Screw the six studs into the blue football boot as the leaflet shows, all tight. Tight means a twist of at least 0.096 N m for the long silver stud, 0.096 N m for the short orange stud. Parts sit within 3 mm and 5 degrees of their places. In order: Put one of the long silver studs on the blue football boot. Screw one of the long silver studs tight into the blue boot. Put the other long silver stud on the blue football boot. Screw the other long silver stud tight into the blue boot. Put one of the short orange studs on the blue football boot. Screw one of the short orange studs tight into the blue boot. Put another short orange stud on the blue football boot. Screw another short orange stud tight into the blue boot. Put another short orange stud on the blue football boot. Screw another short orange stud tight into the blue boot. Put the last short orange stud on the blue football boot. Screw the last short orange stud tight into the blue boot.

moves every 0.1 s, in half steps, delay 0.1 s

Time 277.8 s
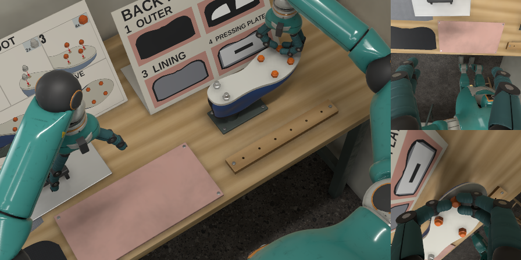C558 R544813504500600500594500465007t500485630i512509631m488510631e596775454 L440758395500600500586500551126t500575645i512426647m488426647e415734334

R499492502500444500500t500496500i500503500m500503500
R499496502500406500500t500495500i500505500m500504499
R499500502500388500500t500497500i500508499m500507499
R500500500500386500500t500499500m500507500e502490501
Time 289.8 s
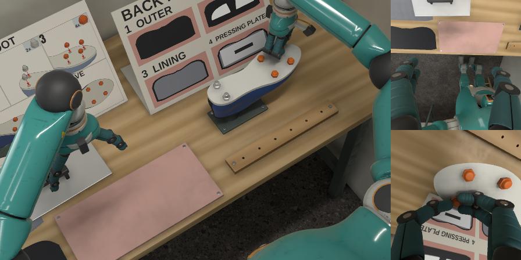C558 R544813504500600500437500422007t500487629i512511631m488510632e597771454 L440758395500600500586500551126t500575645i512426647m488426647e415734334

R500500500500612500500
R500500500499610502500
R500500500499610502500
R500500500498608499500
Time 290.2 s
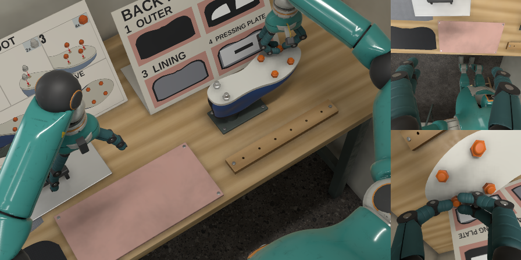C558 R544813504500600500401500483007t500487629i512511631m488510632e597771454 L440758395500600500586500551126t500575645i512426647m488426647e415734334

R500500500498610499500
R500500500500610500500e503500499
R500500500500610500500
R500500500500608500500
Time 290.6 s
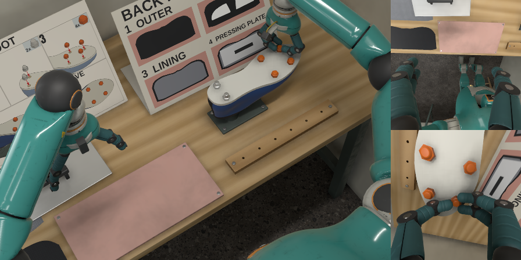C558 R544813504500600500427500569007t500486629i512511631m488510632e597772454 L440758395500600500586500551126t500575645i512426647m488426647e415734334

R500500500500610500500
R500500500500610500500
R499500502500610500500e501502498
R497500501500610500500
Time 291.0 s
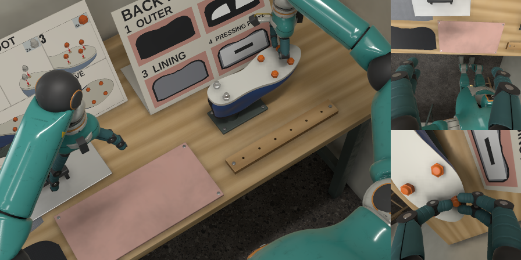C558 R544813504500600500490500600007t500486629i512511631m488510632e596773454 L440758396500600500586500551126t500575645i512426647m488426647e415734334

R497500501500610500500
R499500502500610500500
R499500502500610500500e500498500
R499500502500608500500
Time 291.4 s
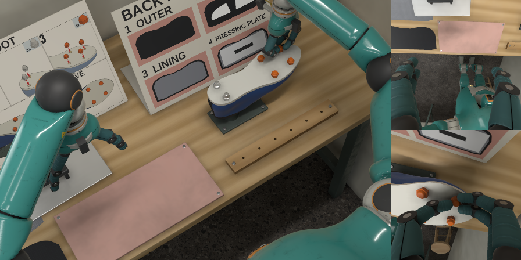C558 R543813504500600500574500567007t500486629i512510631m488510632e596774454 L440758395500600500586500551126t500575645i512426647m488426647e415734334

R499500502500608500500
R499500502500610500500
R499500502500602500500
R499500502500564500500
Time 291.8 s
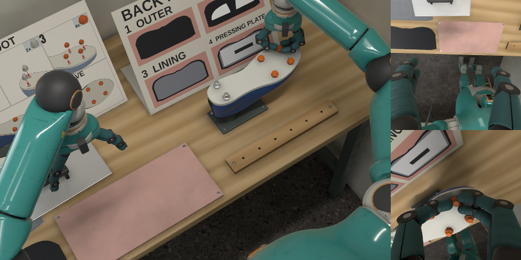C558 R543813504500600500600500492007t500486629i512510631m488510632e595774454 L440758395500600500586500551126t500575645i512426647m488426647e415734334

R499500502500524500500
hold
hold
R499498502500496500500t500504498i500495497m500495497
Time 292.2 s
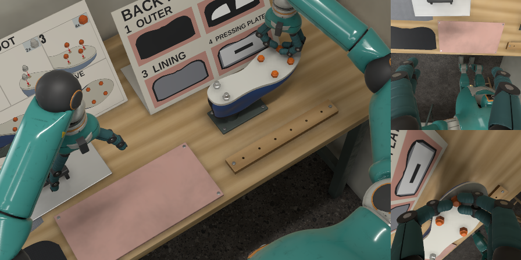C558 R543813504500600500593500463007t500486629i512510631m488510632e595775454 L440757395500600500586500551126t500575645i512426647m488426647e415734334

R499496502500494500500t500501499i500498499m500498499
R499494502500490500500t500499500i500501500m500501500
R499492502502480501500t500497500i500502500m500502500
R499494502502442501500t500496500i500504499m500504499e502488501
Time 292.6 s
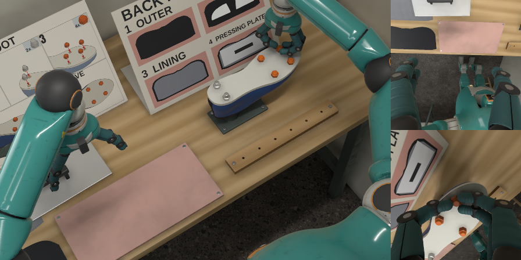C558 R543812504500600500594500466007t500486629i512511631m488511632e595775454 L440758396500600500586500551126t500575645i512426647m488426647e415734334

R500498500500404500500t500495500i500505500m500504499
R502500501500388500500i500506500m500508499
R500502500500384500500m500506499
R501500498500382500500m500503499
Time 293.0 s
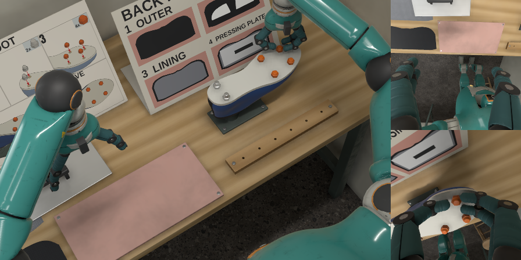C558 R543812504500600500599500515016t500482629i512515631m488515631e595773454 L440757395500600500586500551126t500575645i512426647m488426647e415734334

R501500498500384500500e504492499
R501500498502384501500m500499500
R500500500502384501500
R502500501500384500500
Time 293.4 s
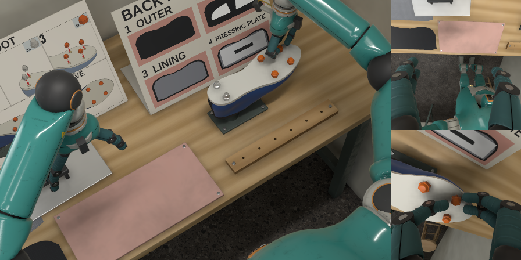C558 R543812504500600500542500591021t500480629i512518631m488519630e596772454 L440758395500600500586500551126t500575645i512426647m488426647e415734334

R502500501501386498500
R500500500500384500500e503492499
R500500500500384500500
R502498501500384500500
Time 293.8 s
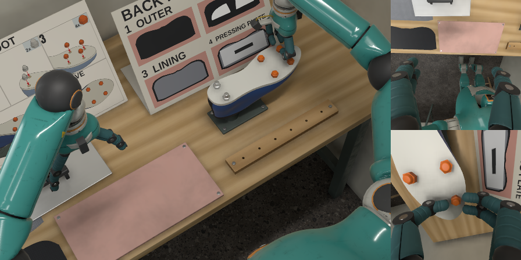C558 R543812504500600500457500590020t500480629i512518631m488518631e596772454 L440758396500600500586500551126t500575645i512426647m488426647e415734334

R500500500500384500500
R499500502500384500500
R499500502502384501500
R500500500502384501500e504492499
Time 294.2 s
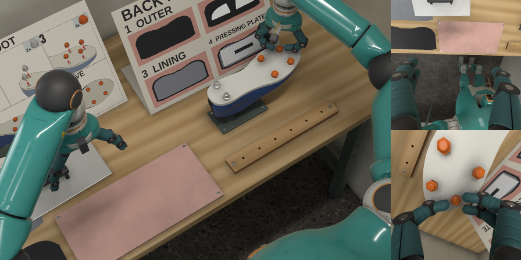C558 R544812504500600499403500525020t500480629i512518631m488518631e596771454 L440758396500600500586500551126t500575645i512426647m488426647e415734334

R502500501501384498500
R499500502500384500500
R497502501500384500500
R498500499500384500500
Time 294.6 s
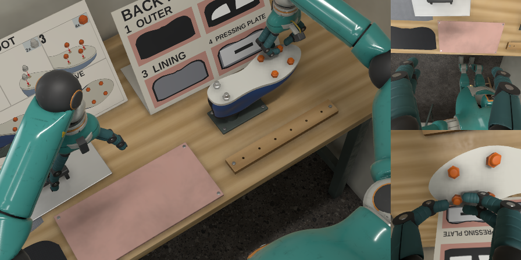C558 R544812505500600500418500443020t500480629i512518631m488518631e596770454 L440758395500600500586500551126t500575645i512426647m488426647e415734334

R500500500500384500500e500494500
R500502500502384501500
R500504500502392501500
R498504499500432500500
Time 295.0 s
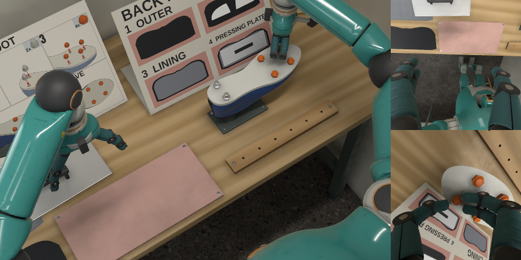C558 R544812505500600500491500400020t500480629i512518631m488518631e597770454 L440758396500600500586500551126t500575645i512426647m488426647e415734334

R498500499500476500500
R500500500
hold
hold
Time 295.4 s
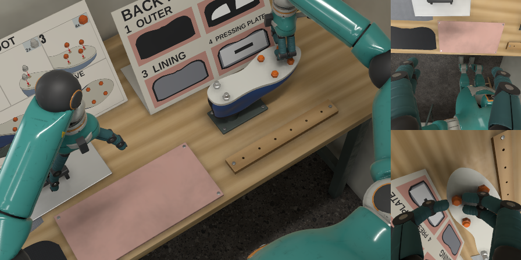C558 R543812505500600500521500402020t500480629i512518631m488518631e597770454 L440758396500600500586500551126t500575645i512426647m488426647e415734334

Ri500500499
R500500500500494500500t500505500i500494499m500495500
R500502500500486500500i500495500
R502502501500486500500i500495500m500495500
Rt500503500i500495500m500495500
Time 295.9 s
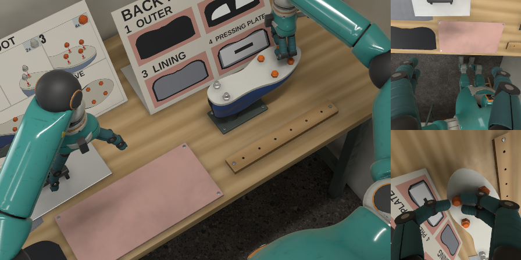C558 R543813505500600500526500403014t500484629i512514630m488515631e597770454 L440758396500600500586500551126t500575645i512426647m488426647e415734334

R500500500t500503500i500495500m500495500
R500500500500502500500t500503500i500495500m500495500
Rt500504500i500499500m500494499
R499502502500504500500t500499500m500494499
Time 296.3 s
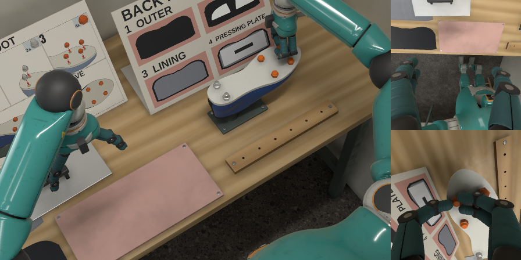C558 R544813505500600500529500404007t500487630i512510631m488511632e597770454 L440757395500600500586500551126t500575645i512426647m488426647e415734334

R499502502500508500500i500500499m500493498
R499502502500514500500t500502498i500497498m500496497
R501502503500540500500t500505498i500496498m500496497
R501502503500580500500t500506497i500494497m500495496e503496499
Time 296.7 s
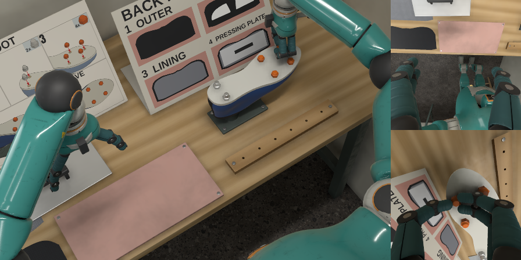C558 R543812504500600500523500403007t500486630i512510631m488510632e597770454 L440758395500600500586500551126t500575645i512426647m488426647e415734334

R501502503500608500500m500493496
R501502503498618499500
R501502503498618499500
R502502501500618500500
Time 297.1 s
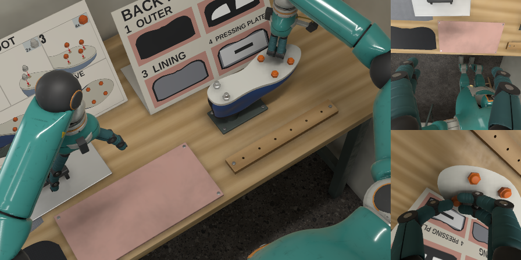C558 R544813504500600500454500411006t500487630i512510631m488511632e597770454 L440758395500600500586500551126t500575645i512426647m488426647e415734334

R502502501500620500500
R501502503500618500500e503498499
R499502502500618500500
R499500502500618500500
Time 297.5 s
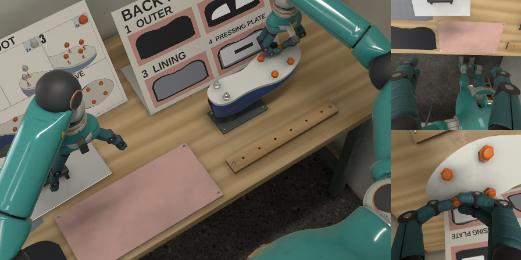C558 R544813504500600500402500479006t500487630i512510631m488511632e597771454 L440758395500600500586500551126t500575645i512426647m488426647e415734334

R501500503497618501500
R501500503499618502500
R501500503500618500500e503500499
R499500502500616500500
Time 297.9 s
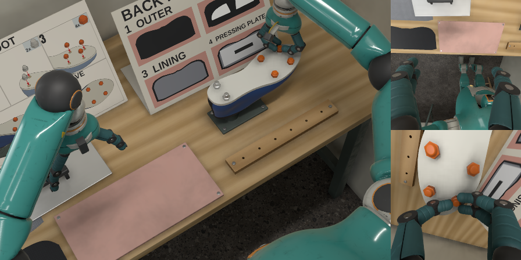C558 R544813504500600500416500553006t500487630i512510631m488511632e597772454 L440758395500600500586500551126t500575645i512426647m488426647e415734334

R499500502500618500500
R500500500500618500500
R500500500499618502500
R499500502499618502500e503502499
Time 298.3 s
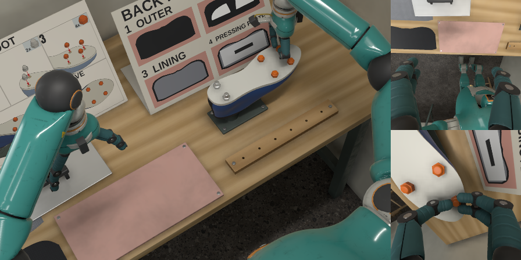C558 R543813504500600500498500600006t500486630i512510631m488510632e596773454 L440757395500600500586500551126t500575645i512426647m488426647e415734334

R499500502500616500500
R499500502500618500500
R499500502500618500500
R499500502500618500500e497498501
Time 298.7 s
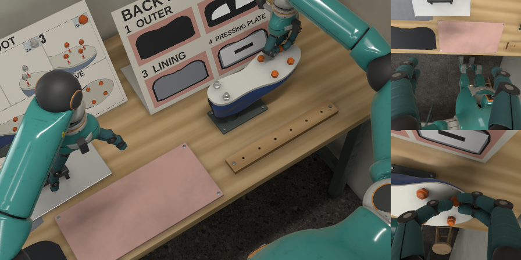C558 R543813504500600500568500573006t500486630i512510631m488510632e596774454 L440758395500600500586500551126t500575645i512426647m488426647e415734334

R499500502500616500500
R499500502500618500500
R499500502500592500500
R499500502500544500500t500506497m500495497
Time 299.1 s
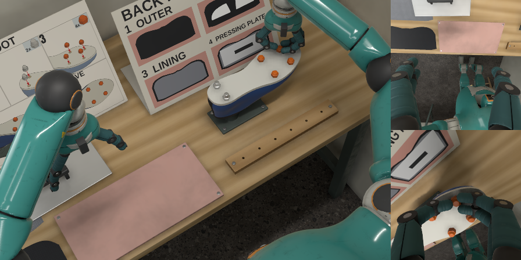C558 R543813504500600500599500483006t500486630i512510631m488510632e596774454 L440758395500600500586500551126t500575645i512426647m488426647e415734334

R499500502500510500500
hold
hold
R499498502500498500500t500503498i500497498m500497498
R499496502500494500500t500499500i500499500m500499500
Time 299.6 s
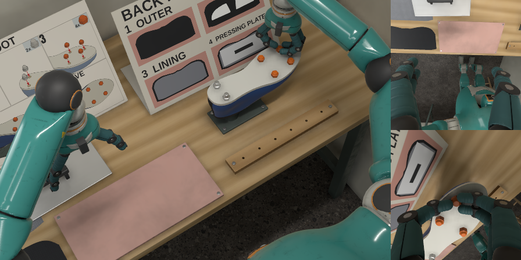C558 R543813504500600500593500464006t500487630i512510631m488511632e595775454 L440757395500600500586500551126t500575645i512426647m488426647e415734334

R499494502500490500500t500498500i500502500m500502500
R499492502500480500500t500497500i500503500m500503500
R500496500500442500500t500496500i500505500m500504499
R500500500500404500500t500494500i500507500m500507499
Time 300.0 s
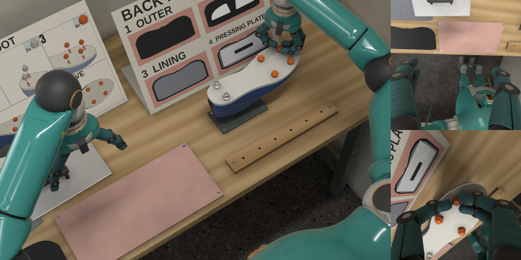C558 R543812505500600500596500471010t500485630i512511631m488513633e595774454 L440757395500600500586500551126t500575645i512426647m488426647e415734334

R501500498500386500500t500497500m500506499e507492498
R501498498500384500500m500503499
R500498500500384500500i500501499
R500502500500384500500
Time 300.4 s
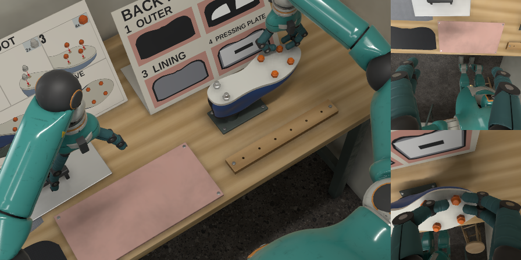C558 R543811504500600500588500547020t500481630i512518631m488519631e596773454 L440757396500600500586500551126t500575645i512426647m488426647e415734334

R500502500500382500500
R503502499500382500500e507494498
R501500498500386500500
R502498501500384500500
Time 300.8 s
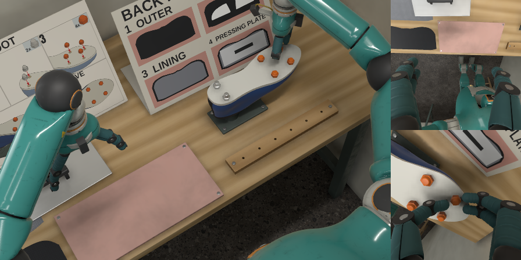C558 R544812504500600500521500598020t500481630i512518630m488518631e596772454 L440758396500600500586500551126t500575645i512426647m488426647e415734334

R502500501500384500500
R500500500500384500500
R500500500500386500500e503492499
R502500501500384500500
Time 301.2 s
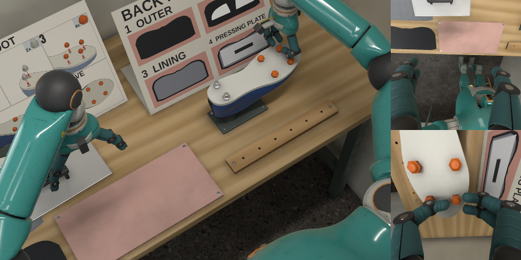C558 R544812504500600500438500579020t500481630i512518630m488518631e596772454 L440758396500600500586500551126t500575645i512426647m488426647e415734334

R501498503502384501500
R499500502502384501500
R499500502500384500500
R500500500500384500500
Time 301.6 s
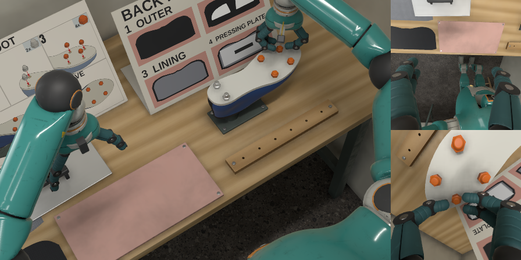C558 R544812505500600500400500504020t500481630i512518630m488518631e597771454 L440758396500600500586500551126t500575645i512426647m488426647e415734334

R500500500500384500500e503492499
R500500500503382499500
R497500501502384501500
R497500501500386500500
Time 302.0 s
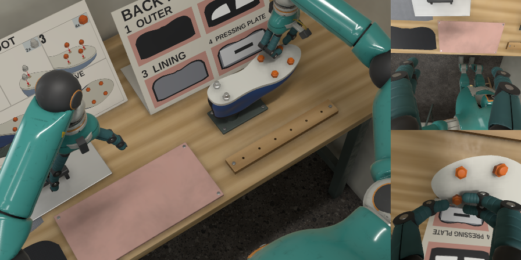C558 R544812505500600500433500426020t500481630i512518630m488518631e597770454 L440758396500600500586500551126t500575645i512426647m488426647e415734334

R500504500500384500500
R500504500500390500500
R500504500501432498500
hold
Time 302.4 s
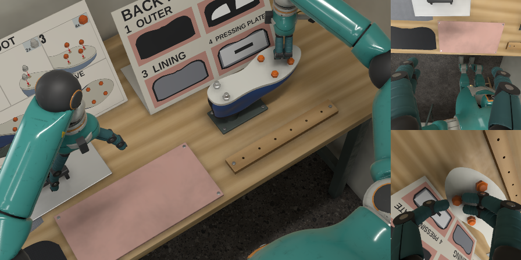C558 R544812505500600500511500401020t500481630i512518630m488518631e596770454 L440758396500600500586500551126t500575645i512426647m488426647e415734334

R500500500500496500500
hold
R500500500
Rt500505500i500496500m500495500
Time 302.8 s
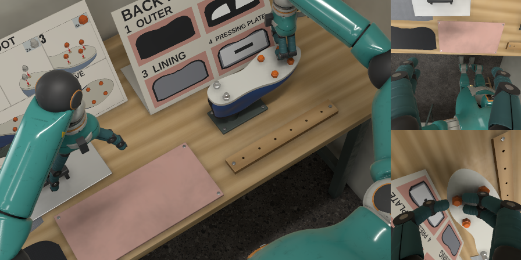C558 R544812505500600500522500403020t500481630i512518630m488518631e596770454 L440758396500600500586500551126t500575645i512426647m488426647e415734334

R500502500500502500500i500495500e505496497
Rt500505500i500495500m500495500e505494497
R500500500500502500500t500503500i500495500m500495500
R498500499t500503500i500495500m500495500
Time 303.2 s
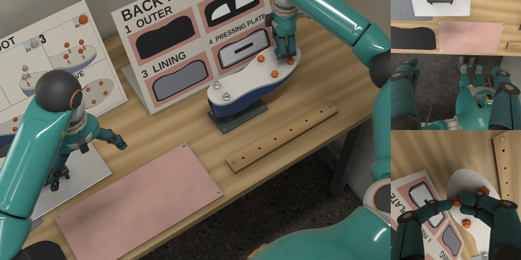C558 R544813505500600500521500402010t500486630i512513630m488514631e597770454 L440757396500600500586500551126t500575645i512426647m488426647e415734334

R498502499500502500500t500503499i500495500m500494499
Rt500501499i500499500m500494499
R499502502500502500500t500499499m500494499
R499502502500504500500i500501500m500493499
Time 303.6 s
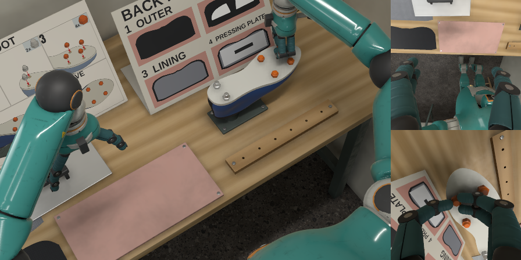C558 R544812504500600500520500402007t500487630i512510631m488511632e597770454 L440758395500600500586500551126t500575645i512426647m488426647e415734334

R499502502500510500500t500505497i500496498m500495497
R501502503500520500500t500510495i500492496m500493495
R501502503500554500500t500514491i500488493m500490492
R501502503500590500500t500513492
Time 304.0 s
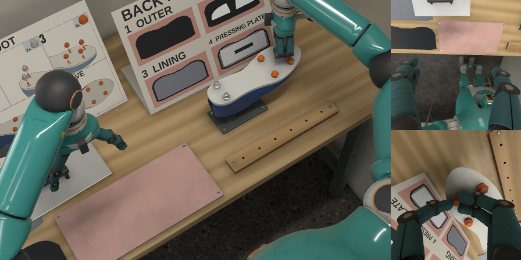C558 R543812504500600500512500401007t500487630i512511631m488510632e597770454 L440758395500600500586500551126t500575645i512426647m488426647e415734334

R502502501500606500500t500513492m500488492
R502502501500610500500
R502502501500612500500e502496501
R500502500498612499500
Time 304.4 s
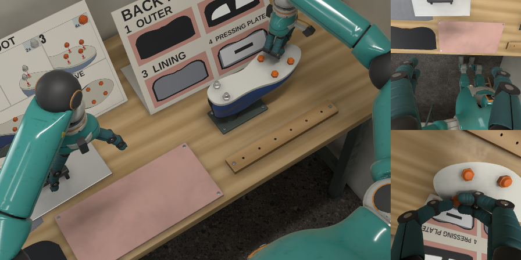C558 R544813505500600500434500425006t500487630i512511631m488510632e597771454 L440758395500600500586500551126t500575645i512426647m488426647e415734334

R500502500498610499500
R500502500500610500500
R500502500500610500500
R500502500499610502500
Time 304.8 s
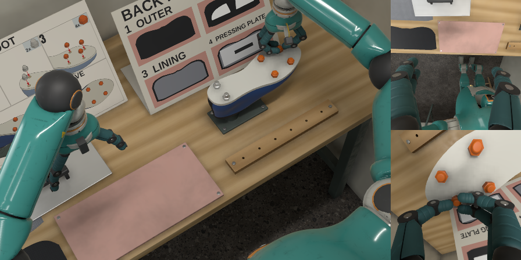C558 R544813504500600500400500498006t500487630i512511631m488510632e597771454 L440757395500600500586500551126t500575645i512426647m488426647e415734334

R500500500499610502500
R500500500500610500500e503500499
R500500500500610500500
R499500502500610500500
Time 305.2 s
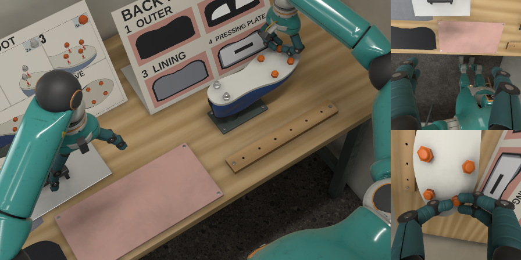C558 R544813504500600500431500572006t500487630i512511631m488510632e597772454 L440757395500600500586500551126t500575645i512426647m488426647e415734334

R499500502499610502500
R499500502499610502500e499496502
R499500502500610500500
R499500502500610500500
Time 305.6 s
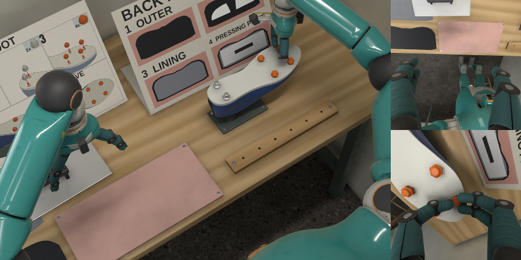C558 R544813504500600500495500600006t500487630i512511631m488510632e597772454 L440758395500600500586500551126t500575645i512426647m488426647e415734334

R499500502500610500500
R499500502500608500500
R499500502500592500500
R499500502500574500500
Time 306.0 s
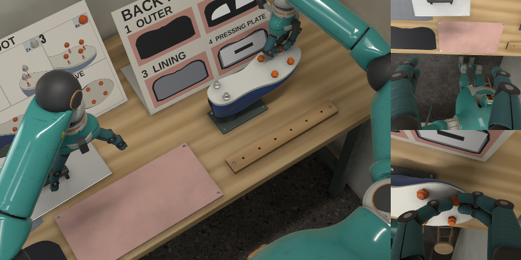C558 R543813504500600500576500565006t500487630i512510631m488510632e596773454 L440757395500600500586500551126t500575645i512426647m488426647e415734334

R499500502500568500500
R499500502500566500500e500496500
R499500502500566500500
R502500501500562500500i500491494m500485490
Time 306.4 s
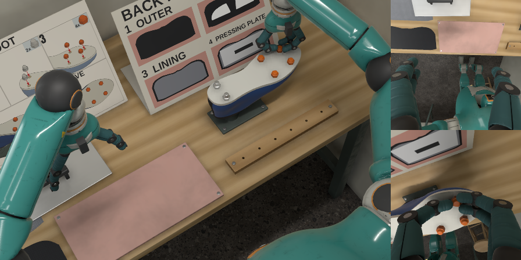C558 R543813504500600500596500527006t500487630i512509631m488512632e596774454 L440758396500600500586500551126t500575645i512426647m488426647e415734334

R502500501500538500500
R502500501500514500500
hold
Ri500495496
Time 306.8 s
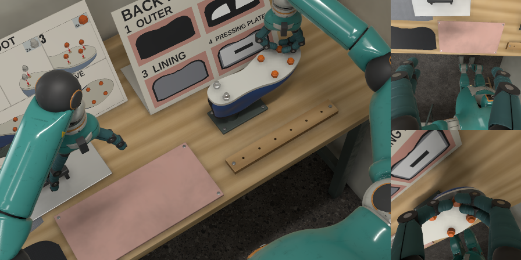C558 R543813505500600500600500498006t500486631i512506630m488513633e595774454 L440758396500600500586500551126t500575645i512426647m488426647e415734334

Rt500510494i500496498m500487493
Rt500504498i500499499m500495498
Rt500499500i500501500m500501500
R501500498t500498500i500503500m500502500
Rt500496500i500504500m500504500
Rt500495500i500505500m500505500
Rt500495499i500512501m500506499
Rt500497499i500513501m500503498
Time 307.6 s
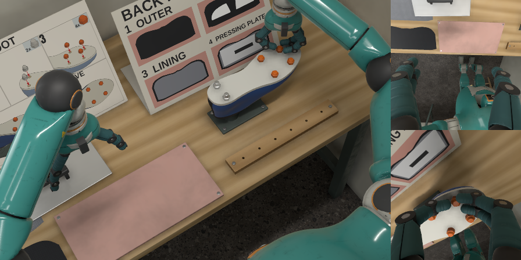C558 R543813504500600500600500497012t500483631i512509629m488516633e596774454 L440758396500600500586500551126t500575645i512426647m488426647e415734334

Ri500509501
Ri500502500
Ri500499500
R500496500
